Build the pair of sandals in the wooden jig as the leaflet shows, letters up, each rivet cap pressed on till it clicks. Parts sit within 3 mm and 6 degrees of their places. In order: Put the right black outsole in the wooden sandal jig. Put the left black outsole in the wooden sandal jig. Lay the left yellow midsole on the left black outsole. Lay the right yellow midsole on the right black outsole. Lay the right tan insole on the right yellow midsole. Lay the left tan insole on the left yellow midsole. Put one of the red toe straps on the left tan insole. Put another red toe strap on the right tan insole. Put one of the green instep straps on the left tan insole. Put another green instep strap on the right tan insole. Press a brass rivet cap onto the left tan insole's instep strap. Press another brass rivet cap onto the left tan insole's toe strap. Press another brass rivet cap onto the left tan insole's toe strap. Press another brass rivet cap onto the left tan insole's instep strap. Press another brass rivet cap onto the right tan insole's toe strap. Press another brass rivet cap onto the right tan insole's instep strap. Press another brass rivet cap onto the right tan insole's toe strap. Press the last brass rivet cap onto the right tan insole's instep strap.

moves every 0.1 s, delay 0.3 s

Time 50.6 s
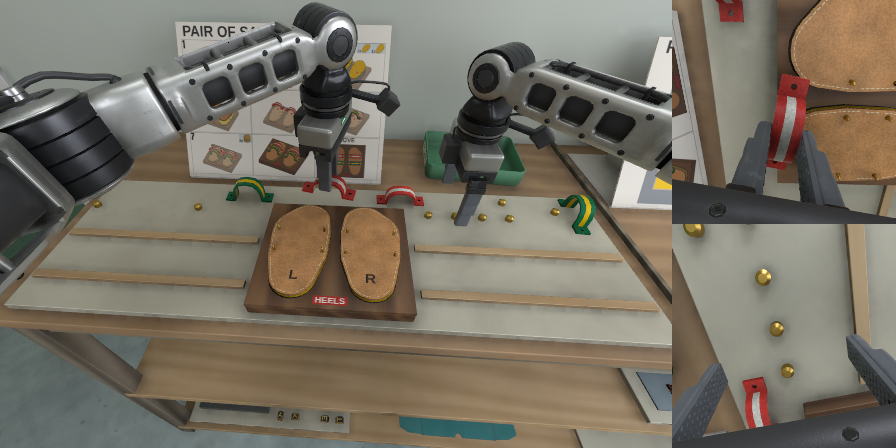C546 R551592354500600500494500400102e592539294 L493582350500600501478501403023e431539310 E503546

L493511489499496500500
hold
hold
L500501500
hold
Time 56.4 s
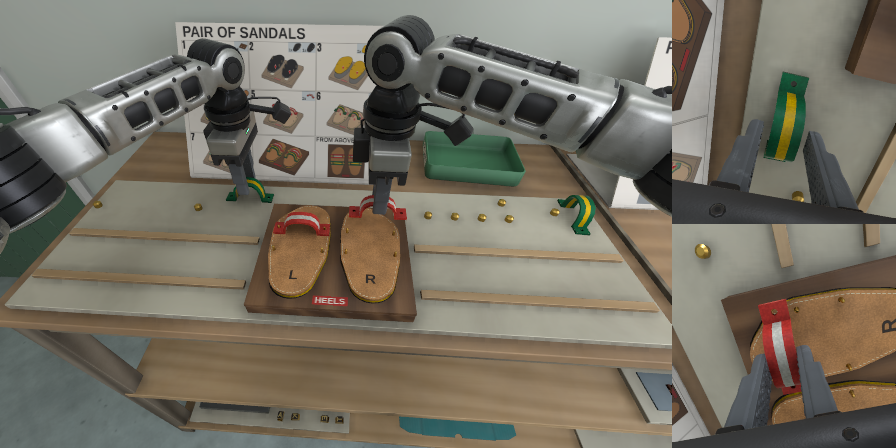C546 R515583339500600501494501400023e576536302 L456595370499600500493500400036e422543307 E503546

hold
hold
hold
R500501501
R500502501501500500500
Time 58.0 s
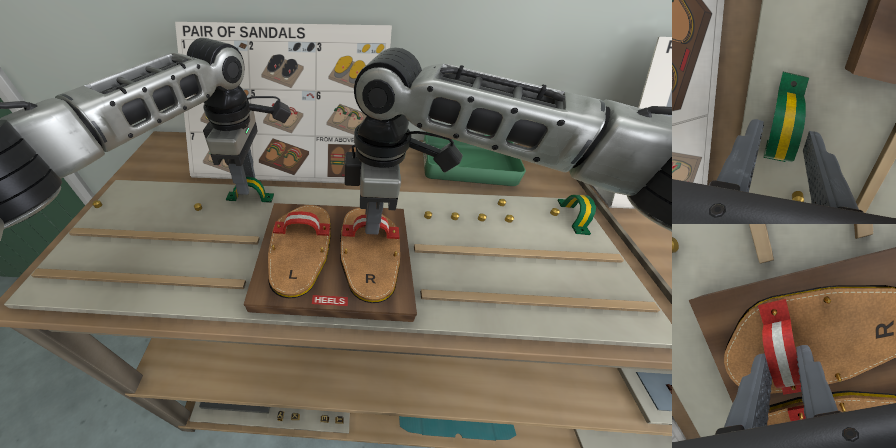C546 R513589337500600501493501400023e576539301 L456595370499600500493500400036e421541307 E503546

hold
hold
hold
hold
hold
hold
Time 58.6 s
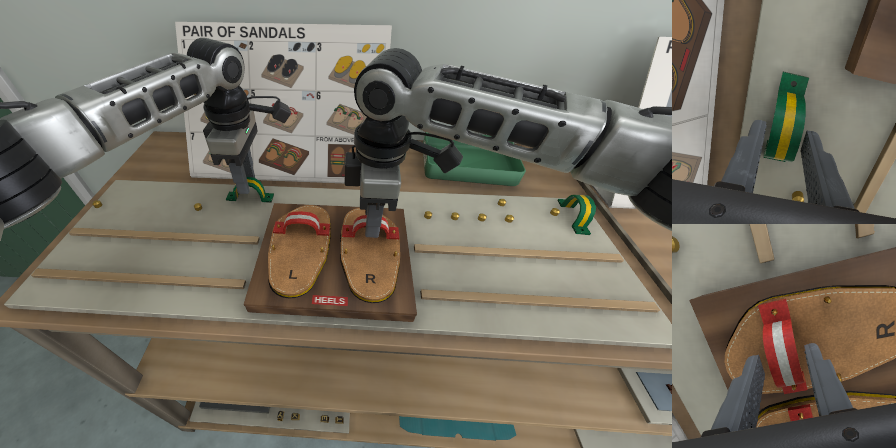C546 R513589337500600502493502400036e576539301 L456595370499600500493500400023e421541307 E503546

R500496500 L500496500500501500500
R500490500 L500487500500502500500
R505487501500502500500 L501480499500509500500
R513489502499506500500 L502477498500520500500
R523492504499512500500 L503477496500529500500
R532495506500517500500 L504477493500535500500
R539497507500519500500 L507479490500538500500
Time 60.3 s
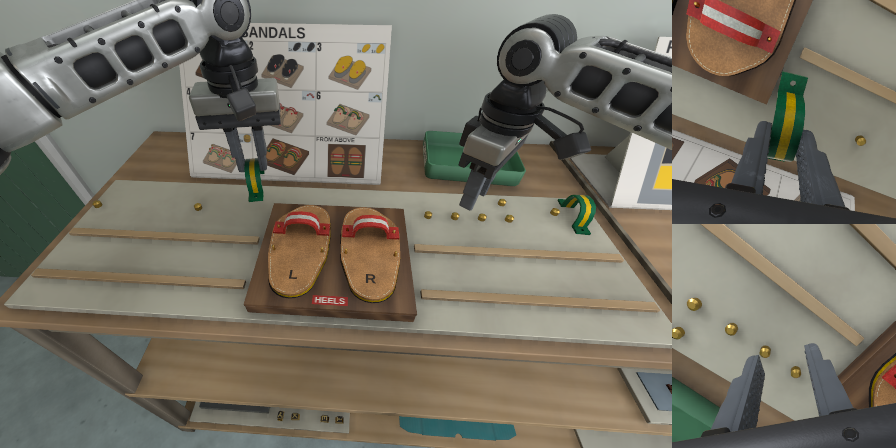C546 R559583346501600501427502432036e603536287 L467575353500600501400500501023e415534305 E503546

R544500508500520500500 L513500480500538500500e498498499
R544499509500521500500 L513500480500538500500e500500500
R544500509500521500500 L514501480500538500500e502500501
R544500509500520500500 L514502480499538500500
R543500509501520500500 L514502480499538500500
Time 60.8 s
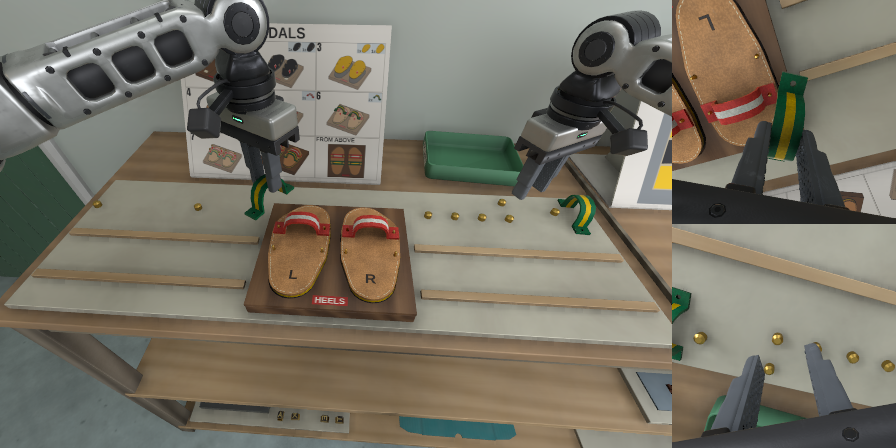C546 R584583351500600501406501466036e608536282 L475575342500600501426500568023e414534305 E503546

R539503508501519499500 L513505481500536500500
R533507506500518499500 L512509482500533500500
R523510505500513500500 L510512485500525500500
R513512503500506500500 L506515491500514500500
R505510501500502499500 L503513496500505500500
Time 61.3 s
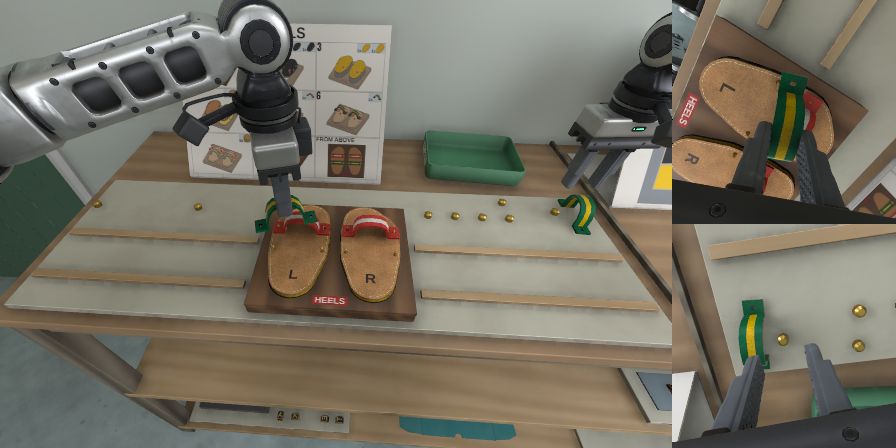C546 R606584355500600501400500503036e607535283 L482577332500600500488500599023e416536306 E503546

hold
L500501500500500500500
hold
hold
R500505499 L500501500
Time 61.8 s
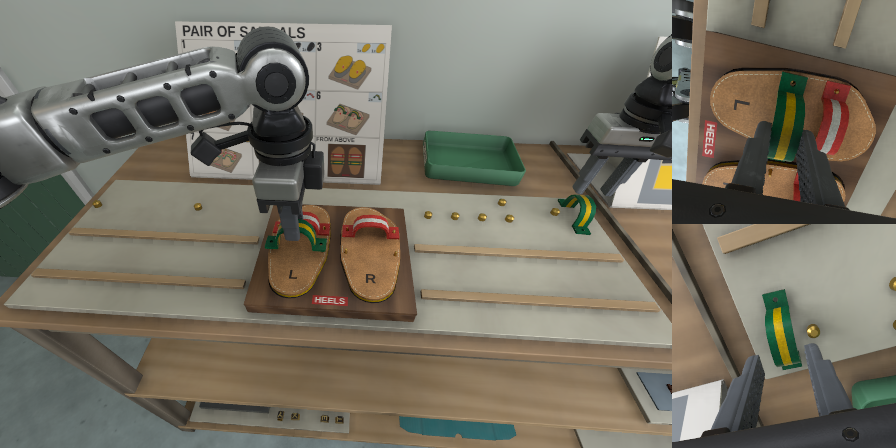C546 R612588356501600500401501513036e606536284 L484582328500600500507500600023e417538306 E503546

R500510499500500501500 L500503500501500500500
R500512499 L500504501
R500511500 L500504501
R500510500e500500500 L500505500
R500508500 L500505500
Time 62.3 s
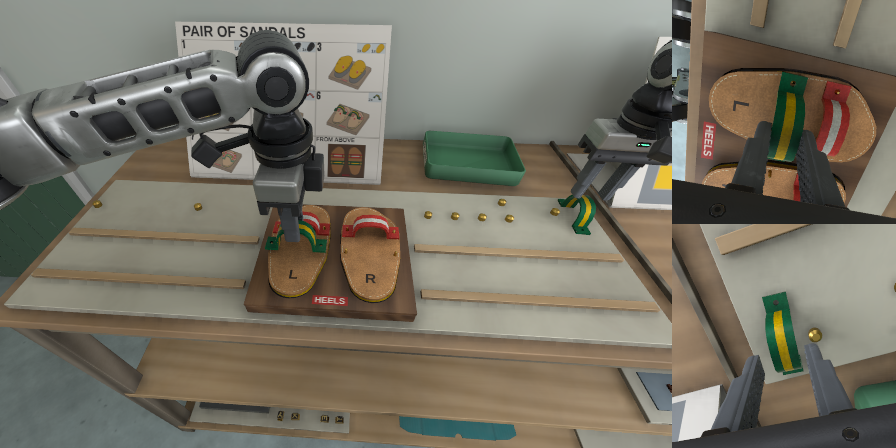C546 R612591356500600500401500513036e606538283 L484583328500600501507499600023e416539305 E503546

R500504500 L500504500
L500503500
R500500500
hold
hold
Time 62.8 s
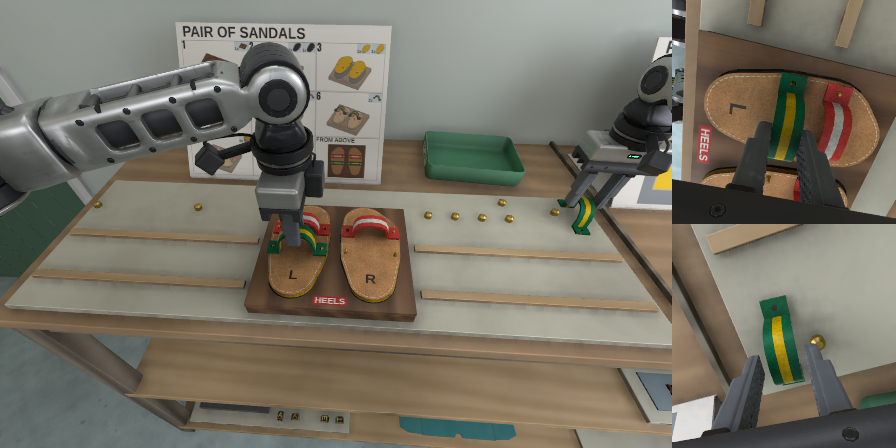C546 R611595356500600500401500513036e606538283 L484586328500600501507499600023e416540305 E503546

R500500500500500500481 L500500500500500500513
hold
hold
hold
R500495500 L499497500
R500486500500499500500 L499493500
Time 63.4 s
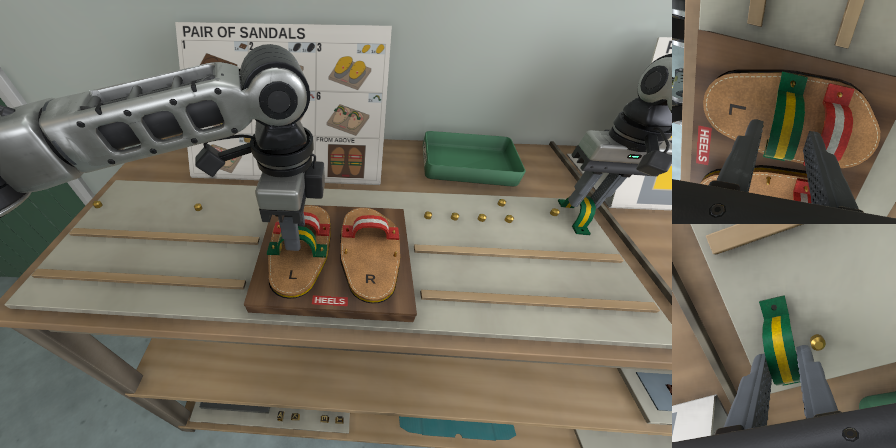C546 R612595356500600500401500513023e606538283 L484586328500600501507499600036e416540305 E503546

R497475499500495500500 L496489503
R492465498500488500500 L491486506
R482463495500483500500 L484487510
R470469491500480500500 L478491514
R460479488499479500500 L474496517
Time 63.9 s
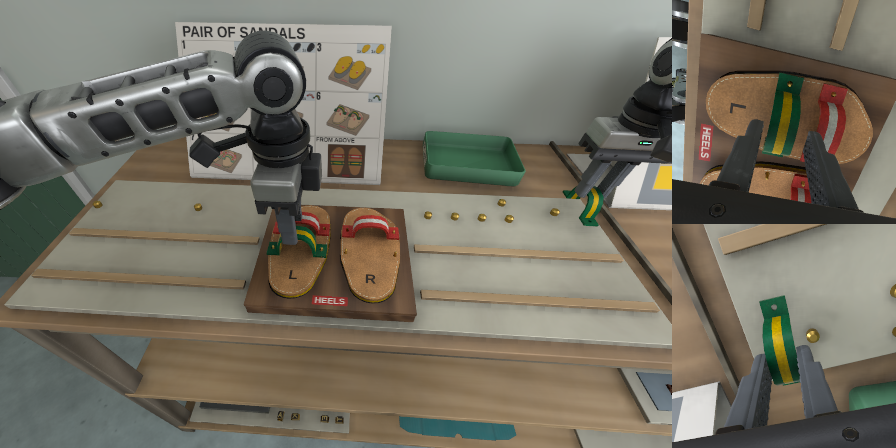C546 R610585355500600501400500504023e607535283 L482582330500600501507499600036e415538305 E503546

R453489486499478500500 L471499518
R450497485500478501500e502498499 L470502519
R449500484499478501500e499500501 L471503519e487497493
R449500484499478500500e495502505 L471503519500500500500e488498493
R449501485500478500500e491502509 L470503519e488497493
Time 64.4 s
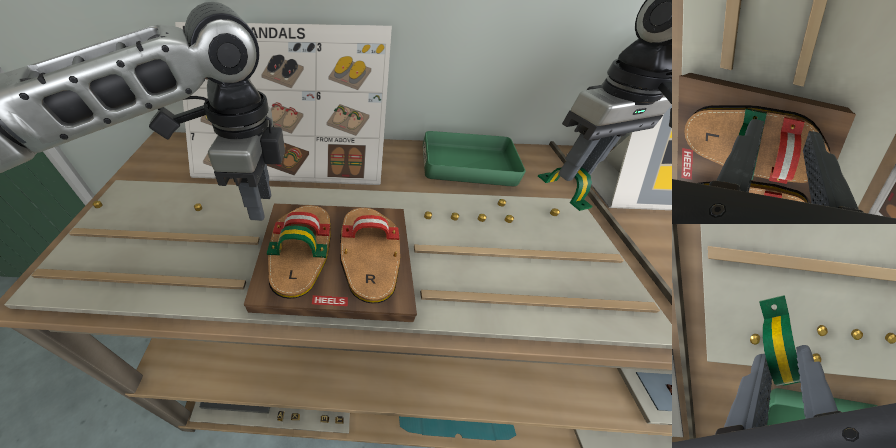C546 R588575349500600501407501464023e610532280 L468579339500600501507499600036e407536301 E503546

R449501485500479501500 L470504519e491500494
R449501485499479501500 L471504519500500500500e493501495
R449500485499478500500 L471504519e494499496
R450500485500478500500 L471504519500500500500
R450500485500478501500 L471506519
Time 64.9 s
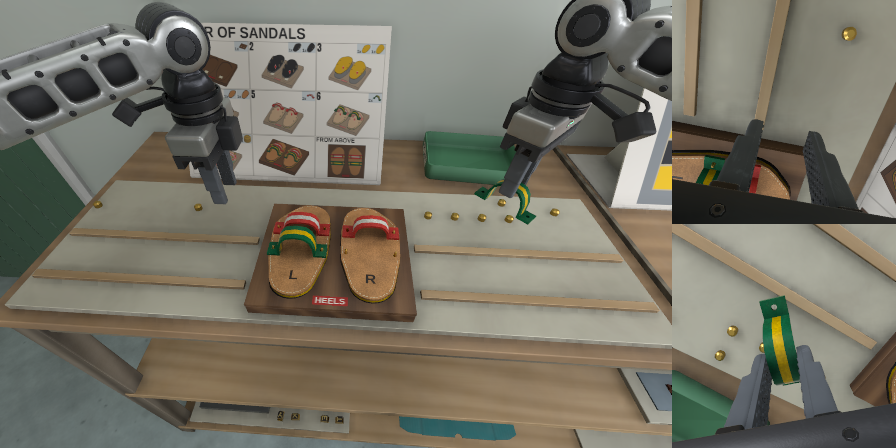C546 R560575340500600500429500430023e605533285 L452582349501600500507500600036e402536298 E503546

R450500485499478501500 L472509518
R449501485499479500500 L475514516
R449501484500479500500 L479518513
R453504485500479500500 L485521510
R458509487500481500500 L491521506
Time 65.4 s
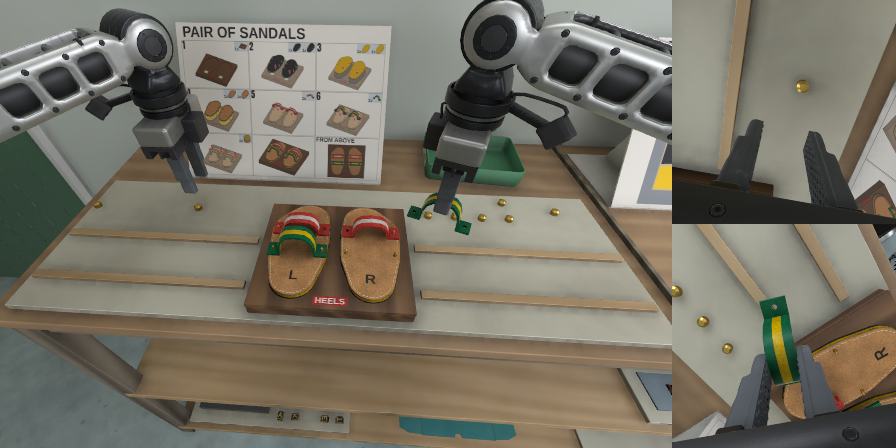C546 R532575332500600499464500407023e592534295 L437586359501600500507500600036e400537297 E503546

R469514491500486501500e480503508 L496518503
R484517496500492501500 L499513501
R495513499 L501508500
L501503500
R500501500
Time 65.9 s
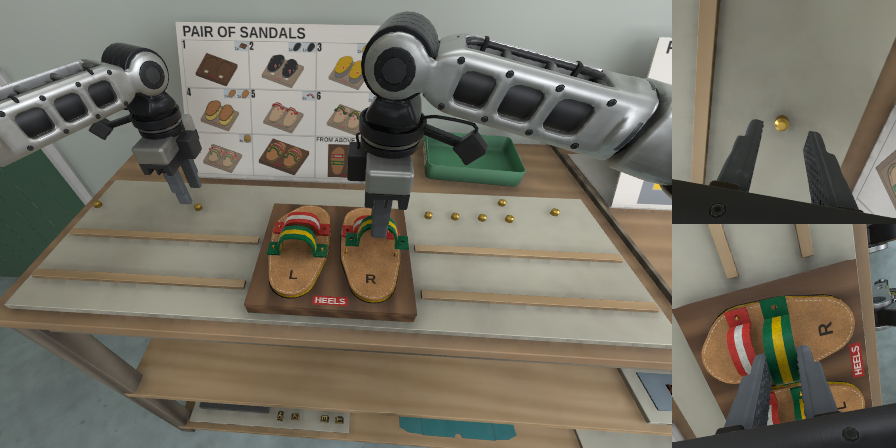C546 R513581326500600500493500400023e580536300 L432596362501600500507500600036e401541297 E503546

hold
hold
R500502500 L499505499500500500488
R500503500500499500500 L498509499
R500504500 L499511499
R500504500 L500510499
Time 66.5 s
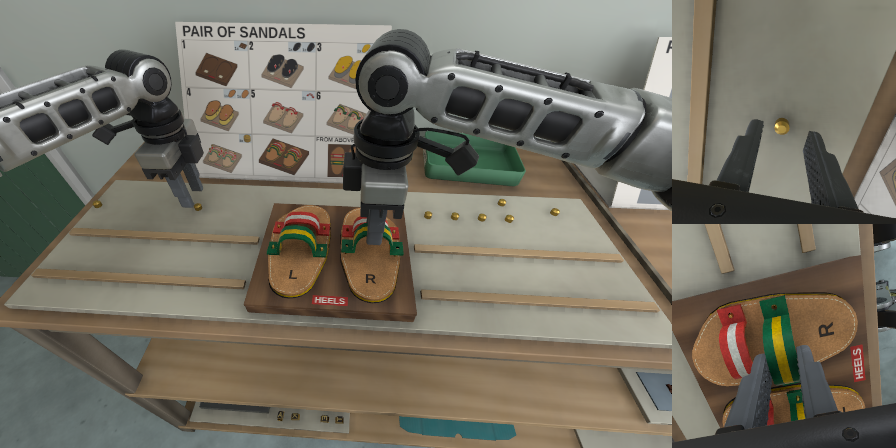C546 R513582326500600500493500400023e579537300 L432597362501600500507500600035e401541297 E503546

R500504500 L500508500
R500505500 L500507500
R501505500500500499500
R501503500
R500502500
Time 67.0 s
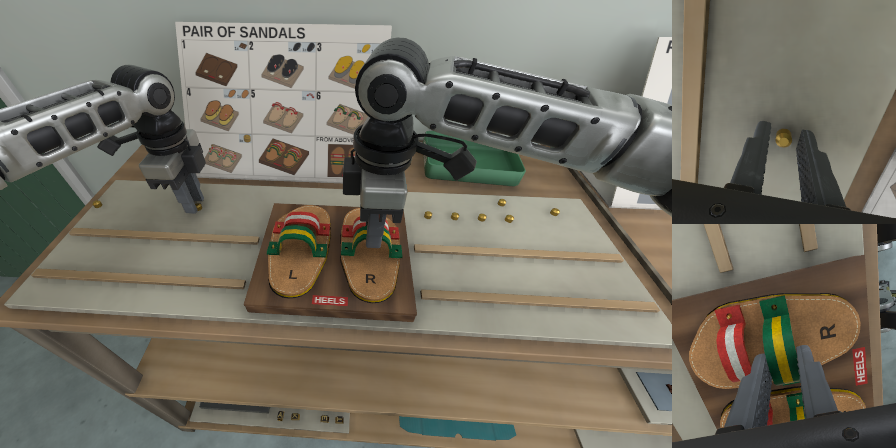C546 R513584326500600500494500400023e580538300 L432602362501600500507500600024e401543296 E503546

hold
hold
hold
R500499500500500500513 L500500500499500501476
hold
